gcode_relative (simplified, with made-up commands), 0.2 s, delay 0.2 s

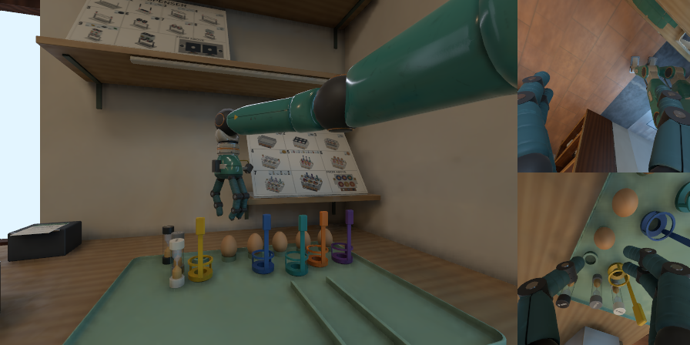R 616 -412 128, -2 3 -100, -100 -1 2, 48, tips 0 -33 145, 12 32 146, -12 32 147. L 246 470 242, 0 0 -100, 0 -100 0, 126, tips 0 75 145, 12 -74 147, -12 -74 147. Base. Head -46 0. Camera 167 -65 230, 70 -72 0, -72 -70 0

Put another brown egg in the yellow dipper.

T1 G91 G1 X-0.5 Y0.2 Z-5.7 A0.0 B0.0 C0.0 S48.0
